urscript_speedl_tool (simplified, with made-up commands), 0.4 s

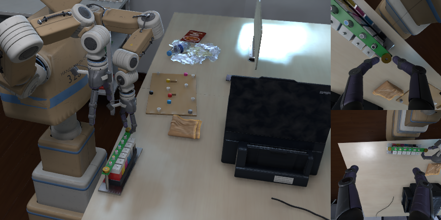R -189 708 1092, 0 100 0, 25 0 97, 126, tips 0 -74 146, 0 74 147. L -130 976 1363, 0 100 0, -55 0 84, 30, tips 0 24 146, 0 -23 147. Base. Camera 1094, 1 55 84, 100 -2 0

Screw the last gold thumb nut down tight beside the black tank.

right: speedl(in_tool([0.000, 0.000, 0.000, 0.00, 0.00, 0.00]), a=5)
right: rq_move(0)
right: set_thumb([0.000, 0.000, 0.000])
right: set_index([0.000, 0.000, 0.000])
left: speedl(in_tool([-0.001, 0.001, 0.005, -0.01, 0.00, -0.33]), a=5)
left: rq_move(193)
left: set_thumb([0.000, 0.000, 0.000])
left: set_index([0.000, 0.000, 0.000])
set_base([0.000, 0.000, 0.000])
